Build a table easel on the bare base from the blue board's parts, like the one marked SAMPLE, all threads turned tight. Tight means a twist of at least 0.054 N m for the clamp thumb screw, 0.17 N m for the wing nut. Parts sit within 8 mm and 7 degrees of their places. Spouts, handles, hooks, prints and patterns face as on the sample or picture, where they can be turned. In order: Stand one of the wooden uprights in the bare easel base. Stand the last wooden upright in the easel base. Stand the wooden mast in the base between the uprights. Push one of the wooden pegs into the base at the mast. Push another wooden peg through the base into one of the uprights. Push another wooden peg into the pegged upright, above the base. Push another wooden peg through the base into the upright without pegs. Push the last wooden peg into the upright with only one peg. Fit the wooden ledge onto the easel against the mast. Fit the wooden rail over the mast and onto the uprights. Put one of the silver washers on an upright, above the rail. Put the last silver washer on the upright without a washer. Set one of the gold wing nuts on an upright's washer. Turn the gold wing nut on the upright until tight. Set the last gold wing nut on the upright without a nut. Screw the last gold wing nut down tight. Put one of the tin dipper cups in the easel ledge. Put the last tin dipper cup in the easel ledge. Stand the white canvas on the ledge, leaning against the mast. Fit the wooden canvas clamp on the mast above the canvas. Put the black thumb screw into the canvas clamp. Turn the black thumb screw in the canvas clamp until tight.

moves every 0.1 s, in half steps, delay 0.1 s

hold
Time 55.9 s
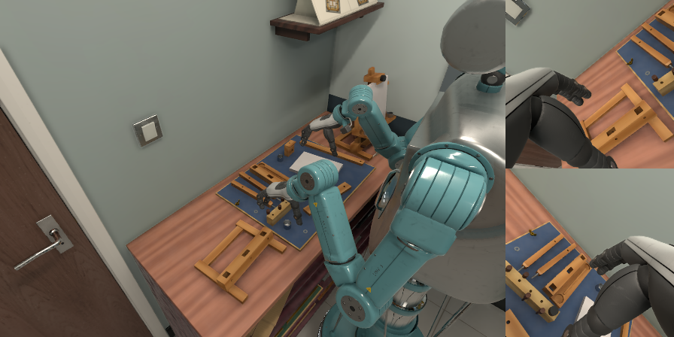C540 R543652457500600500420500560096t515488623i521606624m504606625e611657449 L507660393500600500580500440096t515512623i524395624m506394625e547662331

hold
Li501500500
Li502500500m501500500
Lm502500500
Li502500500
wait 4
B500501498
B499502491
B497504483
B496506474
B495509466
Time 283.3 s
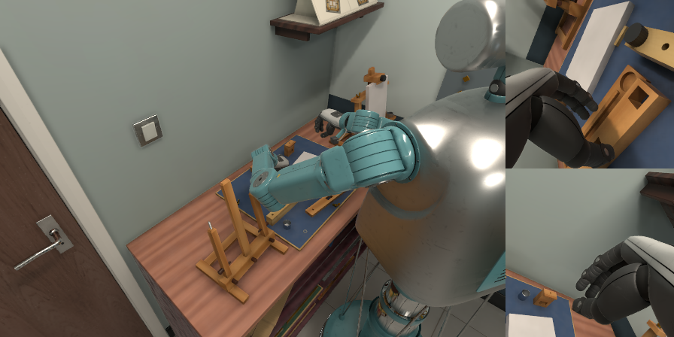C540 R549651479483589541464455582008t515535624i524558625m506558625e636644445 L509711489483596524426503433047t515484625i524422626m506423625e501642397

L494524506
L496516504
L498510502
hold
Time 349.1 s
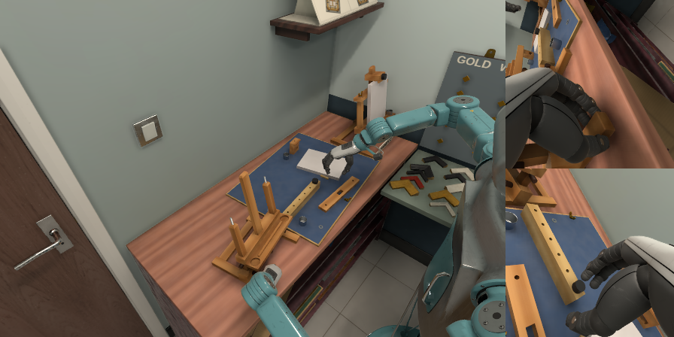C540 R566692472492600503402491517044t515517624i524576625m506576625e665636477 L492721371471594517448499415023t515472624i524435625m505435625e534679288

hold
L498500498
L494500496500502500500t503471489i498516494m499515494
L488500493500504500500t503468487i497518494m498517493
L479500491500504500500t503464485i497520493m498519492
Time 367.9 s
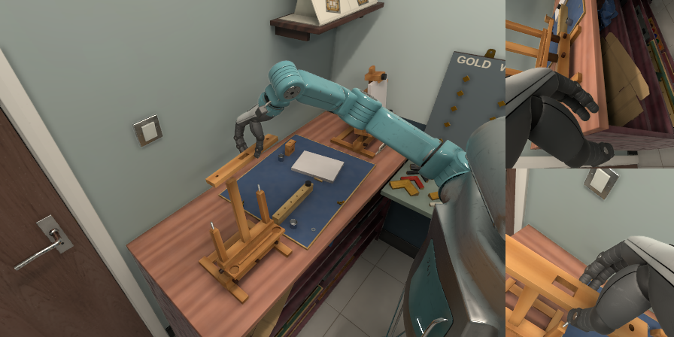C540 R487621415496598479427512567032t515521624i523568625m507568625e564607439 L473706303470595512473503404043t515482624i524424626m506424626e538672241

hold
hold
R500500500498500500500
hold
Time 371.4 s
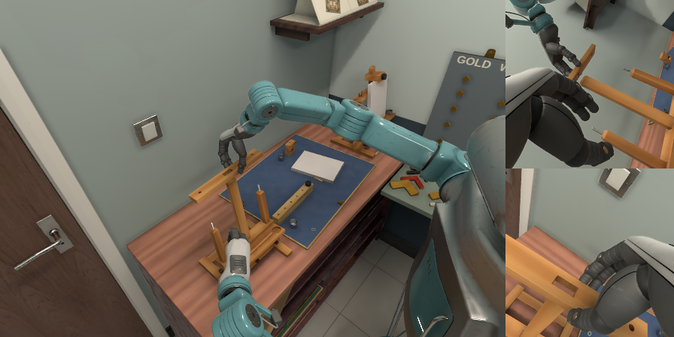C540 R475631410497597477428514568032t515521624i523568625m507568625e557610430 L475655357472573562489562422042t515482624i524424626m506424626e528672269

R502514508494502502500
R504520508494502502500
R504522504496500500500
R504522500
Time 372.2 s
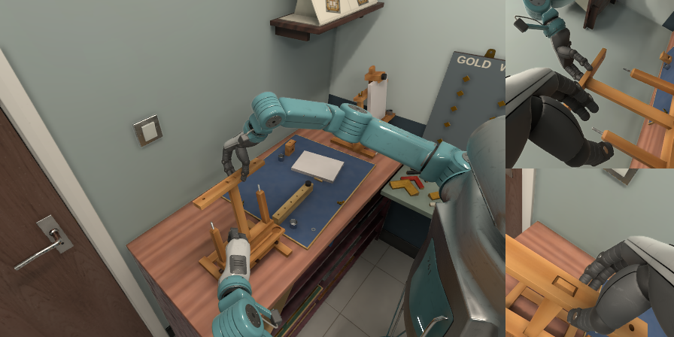C540 R477640411496596473428516568032t515521624i523568625m507568625e559617436 L475655357472573562489562422042t515482624i524424626m506424626e528672269

R506554492
R506550494500498500500 L500500500
R504536494500498502500
R504522496
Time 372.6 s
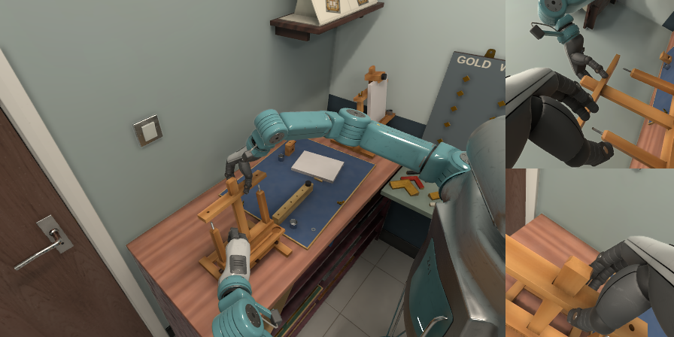C540 R478651410496596472427516567032t515521624i523568625m507568625e560622439 L475655357472573562489562422042t515482624i524424626m506424626e528672269

R502510498
hold
hold
hold
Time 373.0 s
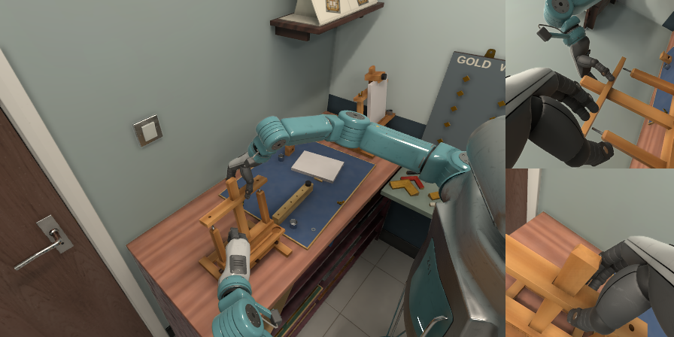C540 R478654409495596472427516566032t515521624i523568625m507568625e561624440 L475655357472573562489562422042t515482624i524424626m506424626e528672269

R500502500
R500508500
R502512498
R502514498
R502514498
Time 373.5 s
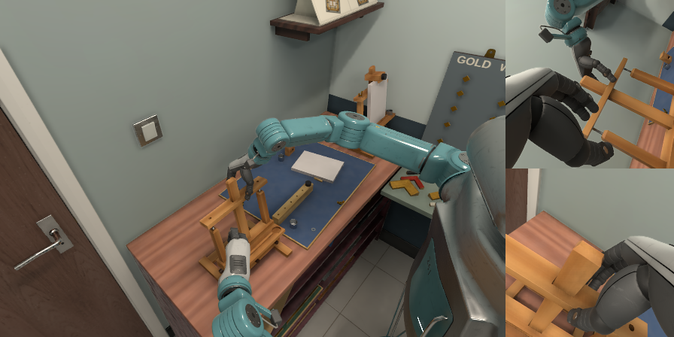C540 R478656409496596472427516566032t515521624i523568625m507568625e561625440 L475655357472573562489562422042t515482624i524424626m506424626e528672269

R504518496
R504520496
R504520496
R502514496
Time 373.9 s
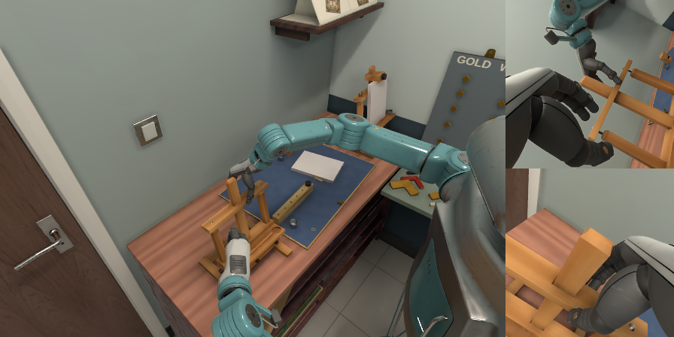C540 R479660408496596472427516566032t515521624i523568625m507568625e561627441 L475655357472573562489562422042t515482624i524424626m506424626e528672269

R502510496
hold
hold
hold
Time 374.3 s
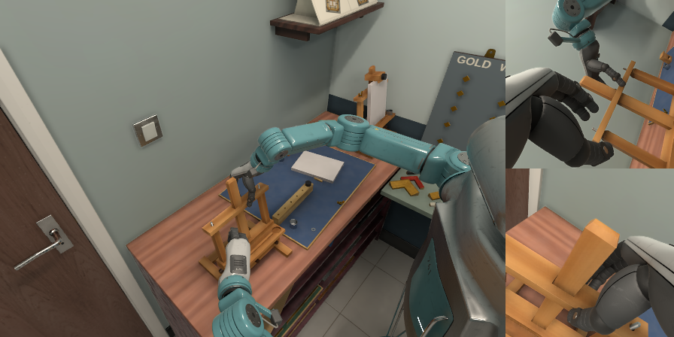C540 R479661408495596472427515566032t515522624i523568625m507568625e562628441 L475655357472573562489562422042t515482624i524424626m506424626e528672269

R502504498t501510498i500495499m499495499
R504502498t500501500i500500501m500499500
R504500498t500499500i500501500m500501500
R504498500500500498500t500498500i500501500m500502500
R504492504504498494500t500498500i500502499m500502500
R507482510507496490500t500497500i500502500m500502500
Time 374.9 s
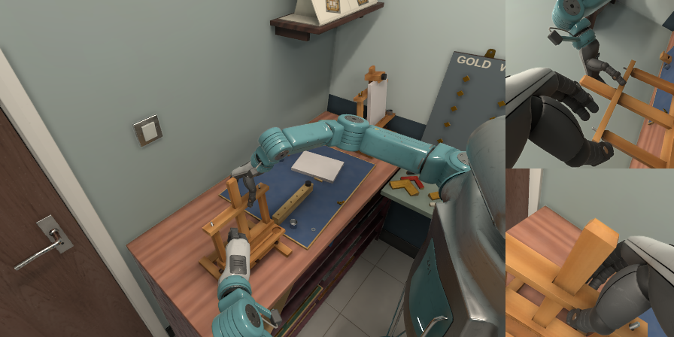C540 R480661408496596472427516566036t515520624i524570626m507570625e562628441 L475655357472573562489562422042t515482624i524424626m506424626e528672269

R511468517515494483500t500497500i500506500m500506500
R517458517519494477500t500498500i500505500m500505500
R530458496513496483500e493460484
R544462471i500501500
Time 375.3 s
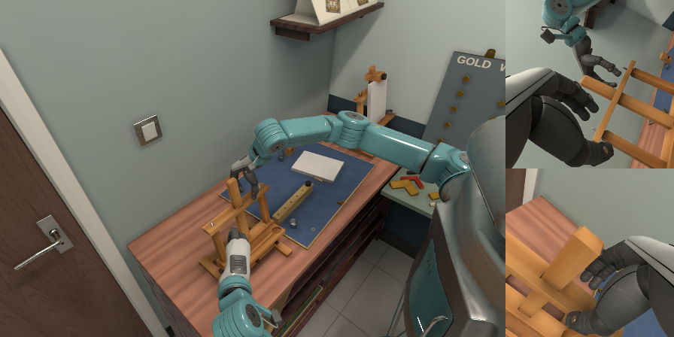C540 R483655411508598481426518565043t515517624i524575626m507575625e559622438 L475655357472573562489562422042t515482624i524424626m506424626e528672269

R552466461
R550468461
R536476468
R523486481
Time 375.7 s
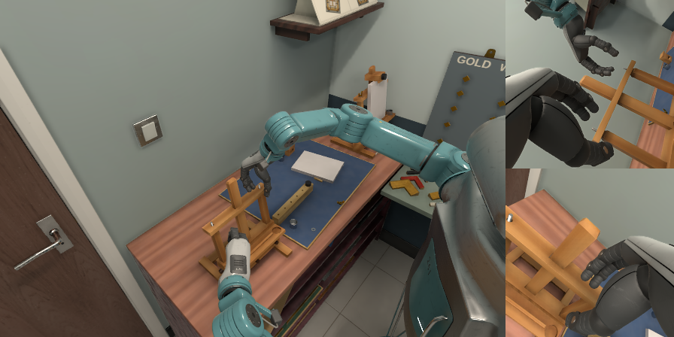C540 R493648404510598484426519565045t515517624i524576626m507576625e561618439 L475655357472573562489562422042t515482624i524424626m506424626e528672269

R512494491500500498500
R504498498
hold
hold
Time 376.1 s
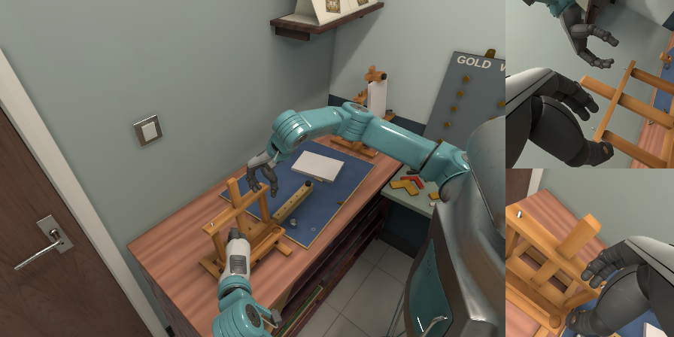C540 R496646401511598484427519565045t515517624i524576626m507576625e561617439 L475655357472573562489562422042t515482624i524424626m506424626e528672269

hold
Rt500497501i499504501m499496498
Rt500489501i497514501m498480487
Rt500479500i495523500m498472471
Rt500475498i494521498m500472457
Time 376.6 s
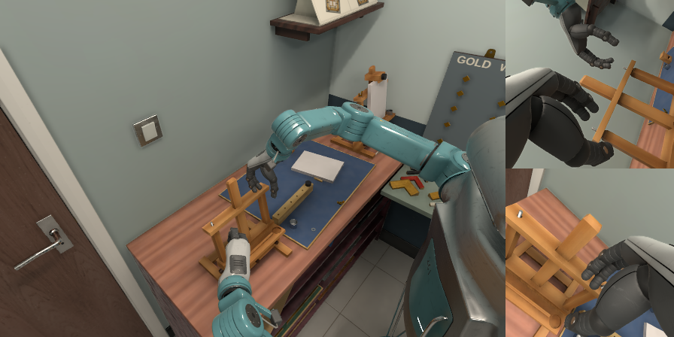C540 R496646401511598484427519565047t515514625i523581627m506570622e561617439 L475655357472573562489562422042t515482624i524424626m506424626e528672269

Rt500480498i494516497m501486463
Ri498508498m501495481
Ri498504499m501499491
Rm500500496
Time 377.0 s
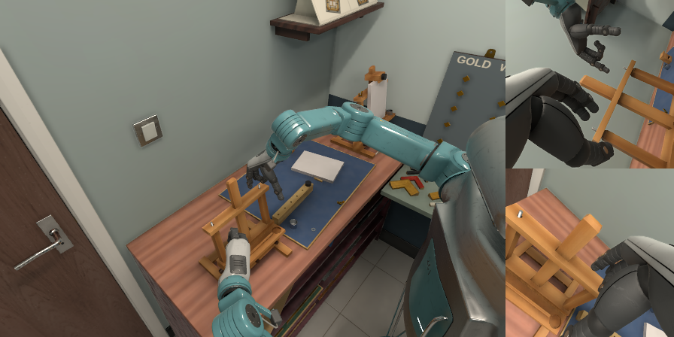C540 R496646401511598484427519565070t515489623i516605624m506544578e561617439 L475655357472573562489562422042t515482624i524424626m506424626e528672269

R500500502t500507501i498498500
R503502516500500502500t500513501i499492501
R504504536498498506500t500515500i499489501
R508508566495498510500t500513495i500486498
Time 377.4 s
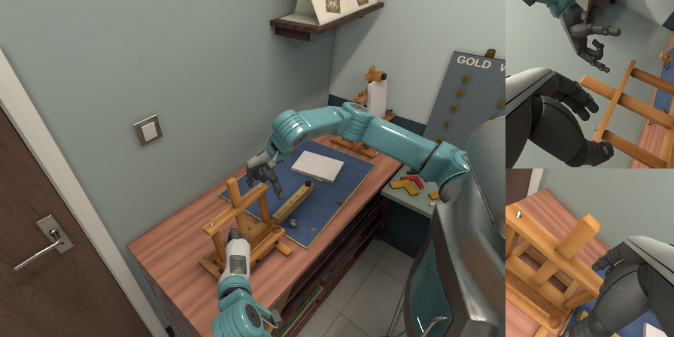C540 R496646402511598484427519565064t515494624i515602625m506544574e562617439 L475655357472573562489562422042t515482624i524424626m506424626e528672269

R510512594493496514500t500512488i500486491e564522568
R512520607493496514500t501512484i501487485e574524570
R514530607497498510500t501510487i501489485
R514540603504498502500t501511492i501490490
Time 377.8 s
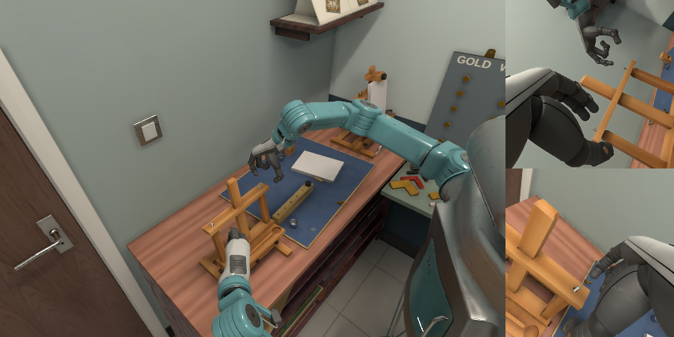C540 R497649420502598480423515562037t516511614i515583617m506544574e574622452 L475655357472573562489562422042t515482624i524424626m506424626e528672269

R512550597508498498500t501511497i501490496
R509562588510496497500t501506499
R504572574510494497500
R497588548510486499500i500496500
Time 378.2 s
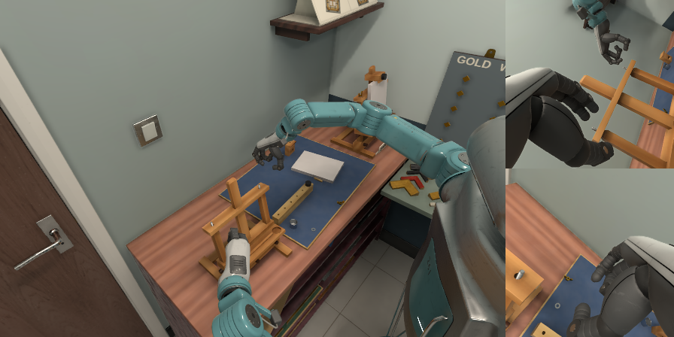C540 R500659440502599484422512561019t517523607i517571607m506544574e584628459 L475655357472573562489562422042t515482624i524424626m506424626e528672269

R487602525508478504500e514534507
R483610511508474504500t500501500i500498500e510534503
R483610509508474506500t499500500
R483612509508474506500t500504499i501496499m500500499
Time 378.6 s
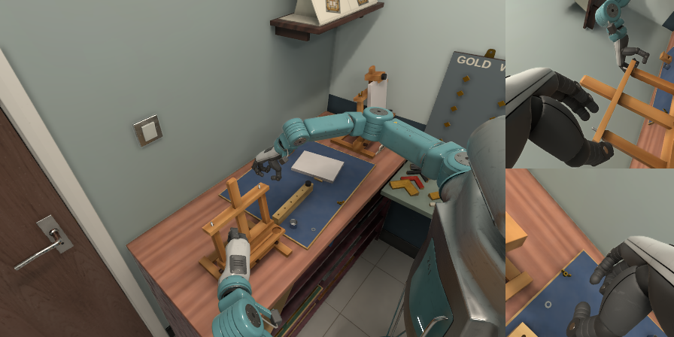C540 R498680448504599491414508550017t517523607i517568608m506544574e588635461 L475655357472573562489562422042t515482624i524424626m506424626e528672269

R483612509508474506500t500501500i500499500m501500500
R484610507506474504500t501504499i501496499m500500499
R484602507506476504500t500501500i499502500m500500501
R488576507506482504500
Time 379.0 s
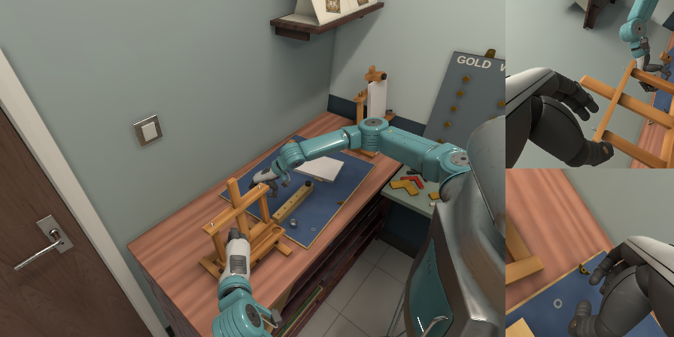C540 R495703450502600497406503533014t517526606i518566607m506544574e587644460 L475655357472573562489562422042t515482624i524424626m506424626e528672269

R492548504504488504500e492514492
R496522502
hold
hold
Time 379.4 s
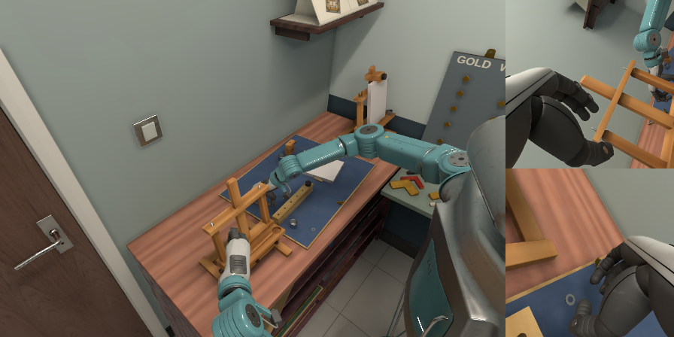C540 R493715451500600500403500524014t517527606i517568607m506544574e586648458 L475655357472573562489562422042t515482624i524424626m506424626e528672269

hold
R500512498
R500524498
R498532498
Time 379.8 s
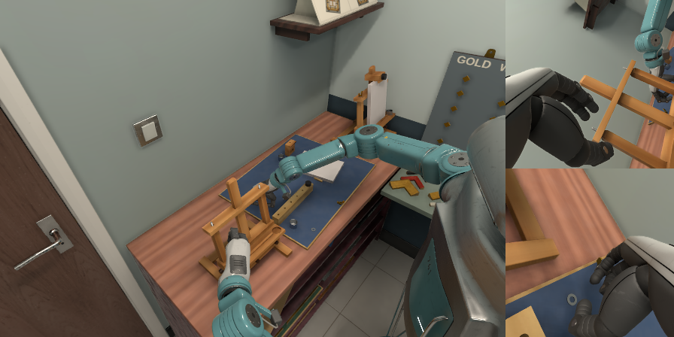C540 R493717451500600500403500524014t517527606i517568607m506544574e586649458 L475655357472573562489562422042t515482624i524424626m506424626e528672269

R498532498
R500530498
R500524500
R500516500
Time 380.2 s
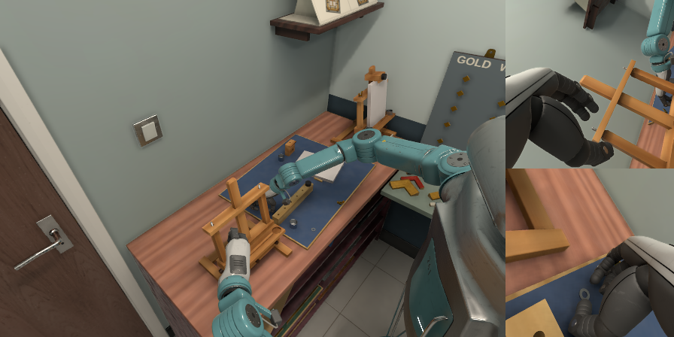C540 R492723451500600500403500524014t517527606i517568607m506544574e584652456 L475655357472573562489562422042t515482624i524424626m506424626e528672269

R500512500
hold
Ri500500501
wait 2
Rt501505500i501496501
Ri500496501
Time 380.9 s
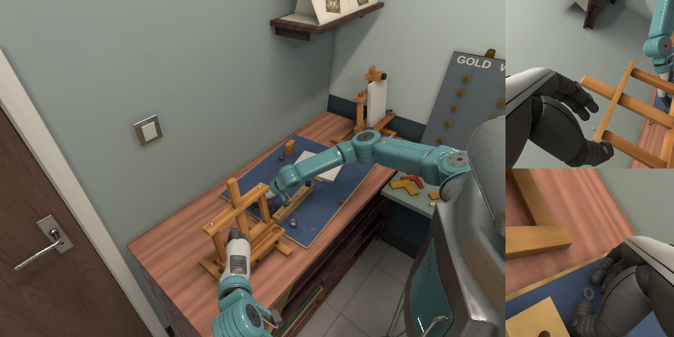C540 R492725451500600500403500524014t517527606i517567607m506544574e584653455 L475655357472573562489562422042t515482624i524424626m506424626e528672269

hold
Ri500495500
hold
Rt500501500i501495500
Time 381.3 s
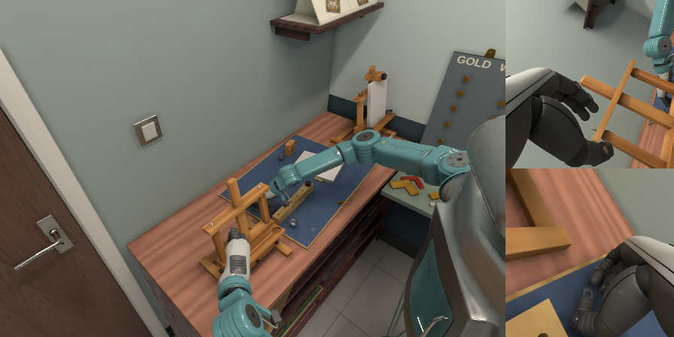C540 R492725451500600500403500524008t518531606i518564608m506544574e584653455 L475655357472573562489562422042t515482624i524424626m506424626e528672269

Rt500502500i501495500
hold
Rt500503500i500495500
Rt500503500i500495500
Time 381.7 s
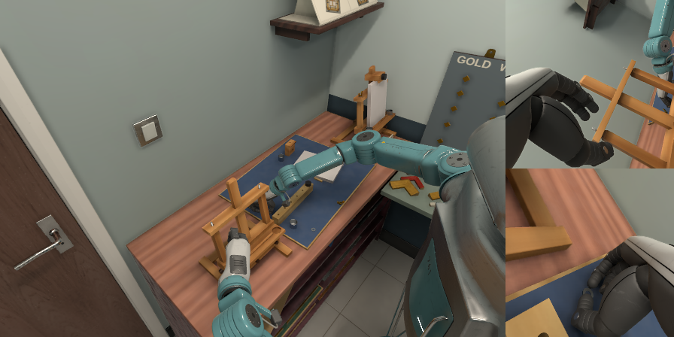C540 R492725451500600500403500524004t518533606i519560608m506544574e584653455 L475655357472573562489562422042t515482624i524424626m506424626e528672269

Rt500499500i499500500
Rt500501499i500498499m500500499
Rt500502498i500497498m500500497
Rt500503498i501496498
Rm500500497
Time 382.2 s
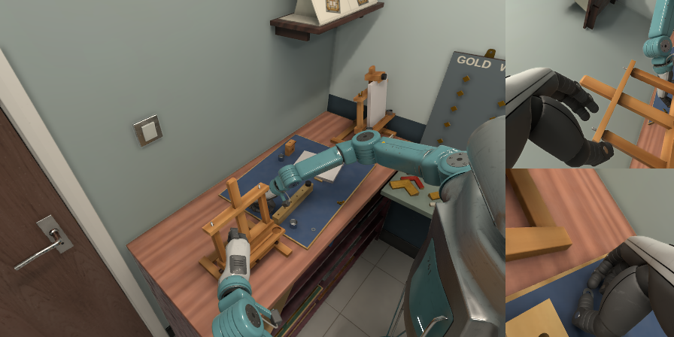C540 R492725451500600500403500524003t518534606i518559607m506544573e584653455 L475655357472573562489562422042t515482624i524424626m506424626e528672269

Ri501496499m500500497
Rm500500497
Rm500500497
Rm500500497
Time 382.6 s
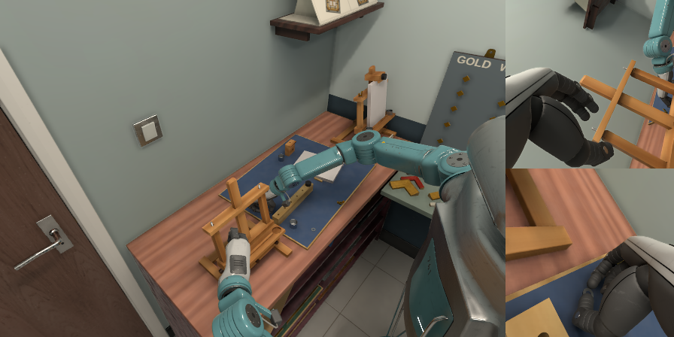C540 R492725451500600500403500524003t518534606i519559607m506544569e584653455 L475655357472573562489562422042t515482624i524424626m506424626e528672269

R502502500
R502498500m500500497
R502486500
R502470500
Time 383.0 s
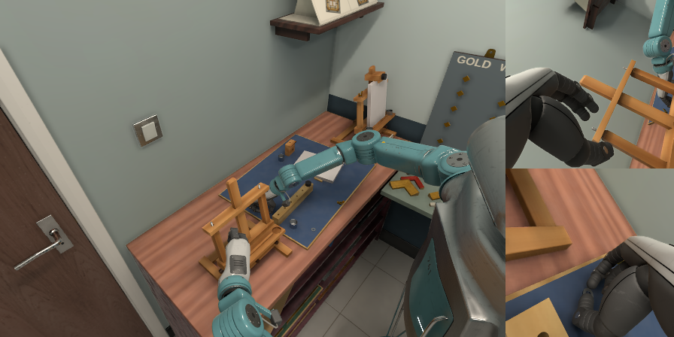C540 R492725451500600500403500524003t518534606i519559608m506544566e584653456 L475655357472573562489562422042t515482624i524424626m506424626e528672269

R498444504
R490418509500498498500
R485400515e497454510
R483390517498498498500e494450508
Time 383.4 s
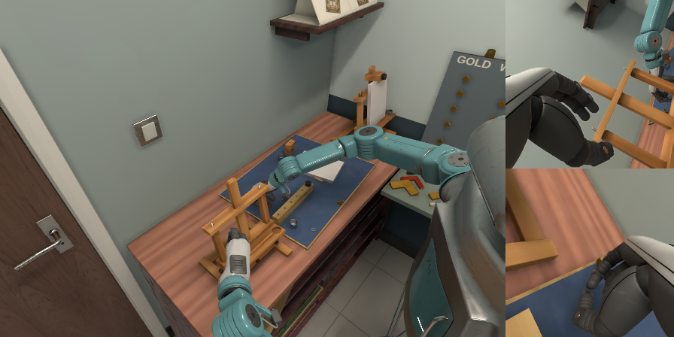C540 R492714452500600500403500524003t518534606i519559608m506544565e585648458 L475655357472573562489562422042t515482624i524424626m506424626e528672269

R483388517e492454504
R483386519496500498500e486458499
R483388519e484458495
R483388519498498498500e479456491
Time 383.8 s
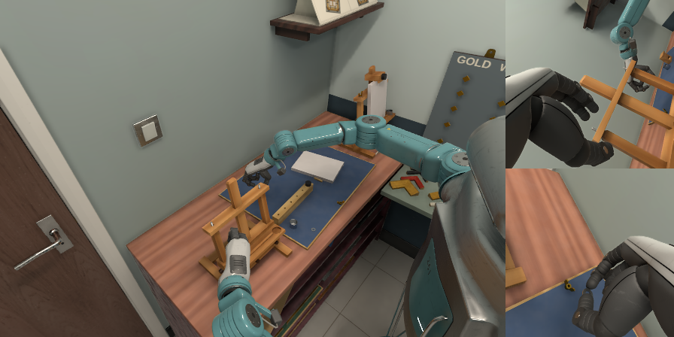C540 R488690455501600498403502523003t518534606i519559608m506544565e583639459 L475655357472573562489562422042t515482624i524424626m506424626e528672269

R481390517498498498500e473456486
R483392517e471454484
R485410515498500498500
R491436511
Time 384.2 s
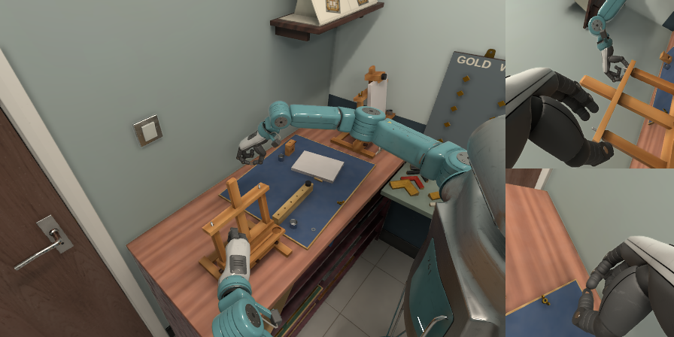C540 R484666459502600496402503522003t518534606i519559608m506544565e578629456 L475655357472573562489562422042t515482624i524424626m506424626e528672269

R494464506
hold
hold
hold
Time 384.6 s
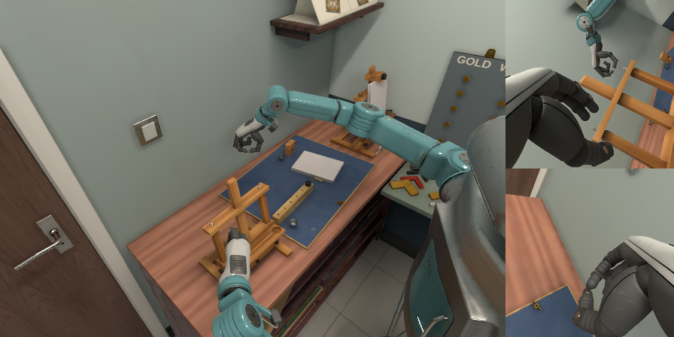C540 R483657461503600495403504522003t518534606i519559608m506544565e575625454 L475655357472573562489562422042t515482624i524424626m506424626e528672269

R500500500
B500500501
B504504510
B509512527
Rt501503499m500501499 B515520544
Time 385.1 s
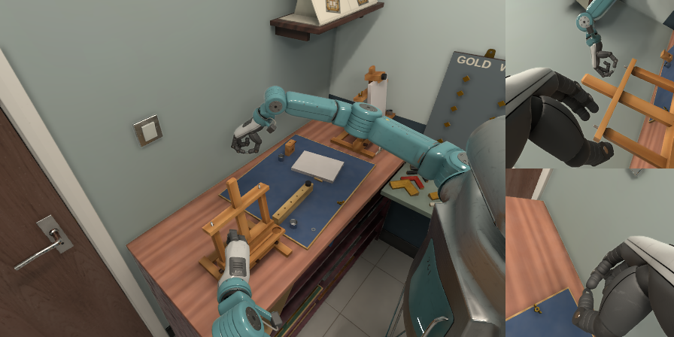C540 R480657458503600495402504520003t518534606i519559608m506544565e573625453 L474655354471574561490561422042t515482624i524424626m506424626e528672267

B519526556
R498500496 B520527559
B518525555
B514519543
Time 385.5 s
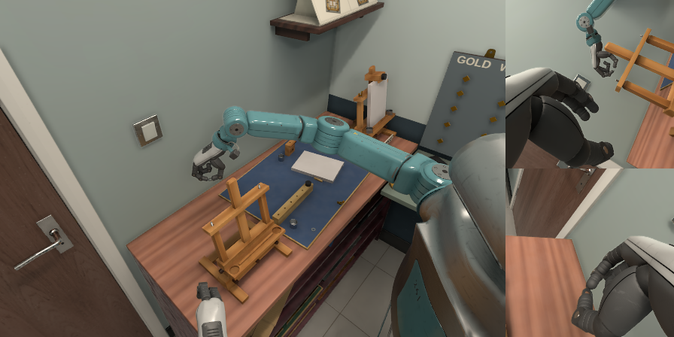C540 R450657422504600496400504503003t518533606i519558608m506545564e545625435 L461655318461573556504562421042t515482624i524424626m506424626e529672245

B509512526
hold
hold
hold
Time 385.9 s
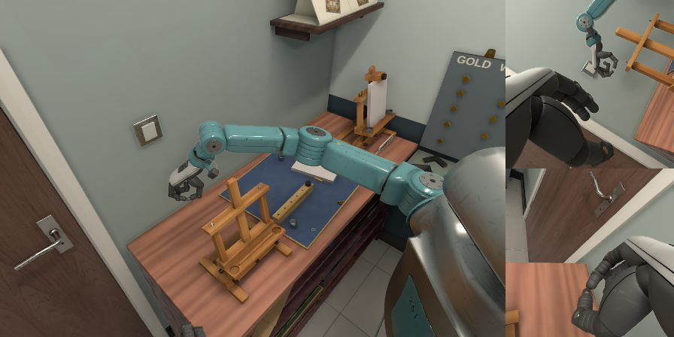C540 R440657406504600497400504497003t518533606i519558608m506545564e530625423 L458655304458573553509562422042t515482624i524424626m506424626e532672232

hold
hold
hold
hold
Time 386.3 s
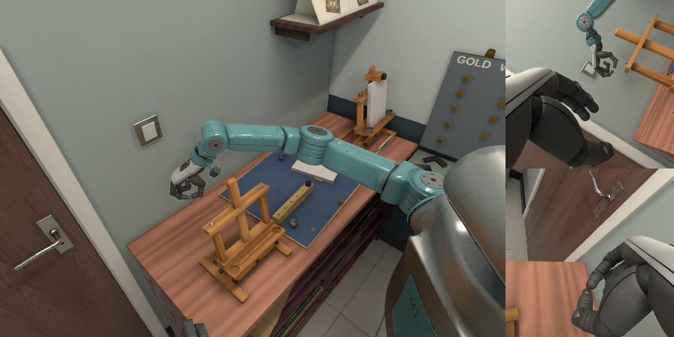C540 R440657407504600497400504497003t518533606i519558608m506545564e531625423 L458655305458573553509562422042t515482624i524424626m506424626e532672233

R507500490498496498500 L504502494500498500500
R514498473496492498500 L505506488
R529498452494486496500 L503504490
R542496435490482495500
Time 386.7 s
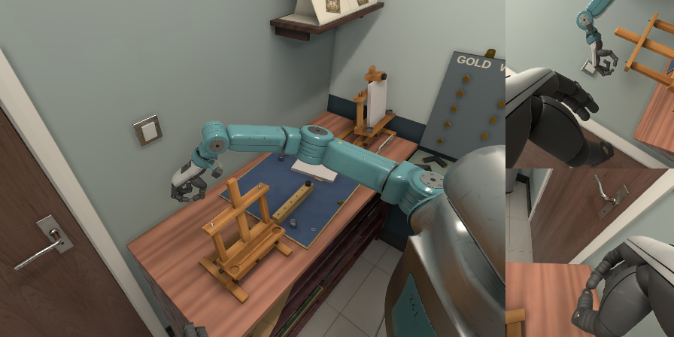C540 R442657403505600495400505493003t518533606i519558608m506545564e532625424 L459656303457573553510562422042t515482624i524424626m506424626e533673231

R554496431490476493500 L500500500
R558496436490474493500
R551496451492478494500
R536498468494486496500
